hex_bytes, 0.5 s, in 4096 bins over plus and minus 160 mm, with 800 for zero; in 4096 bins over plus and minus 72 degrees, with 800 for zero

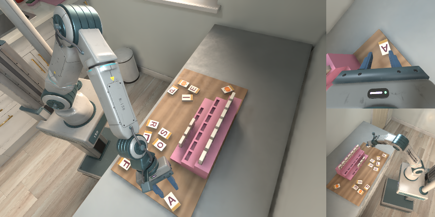R -55 644 92, 39 83 -40, -89 22 -40, 47. Base. Camera 718, -9 83 55, 99 11 0

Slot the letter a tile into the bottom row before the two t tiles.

81488C8DF7A682366A932800800800
